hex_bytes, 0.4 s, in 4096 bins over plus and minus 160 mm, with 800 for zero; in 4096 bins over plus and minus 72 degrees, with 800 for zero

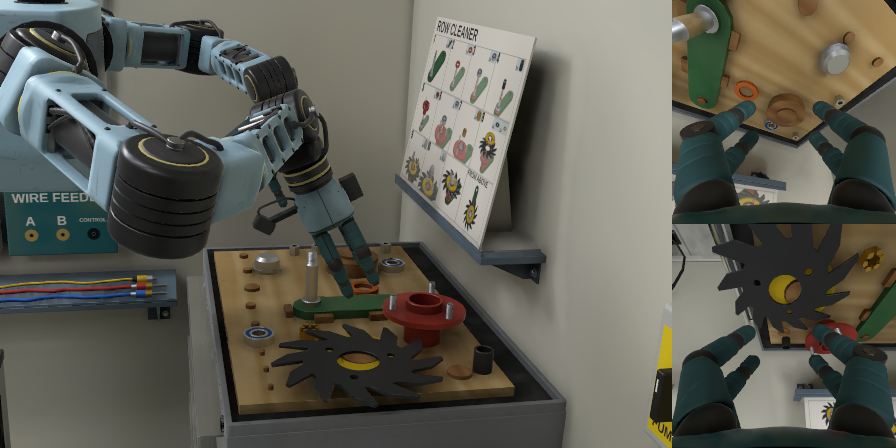R 36 386 1028, 42 91 8, -20 0 98, 56, tips 18 -36 131, 19 36 131, -19 36 131, -19 -36 131. L -43 391 1385, 26 95 20, -65 2 76, 56, tips 19 36 131, 19 -36 131, -19 -36 131, -19 36 131. Base. Camera 563, 1 30 95, 100 -4 0

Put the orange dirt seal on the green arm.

80B8107EE8008008007E58008008008008008008008008008008008006C0A6C84E8EA783A327E1800800800800800800800800800800800800800800800
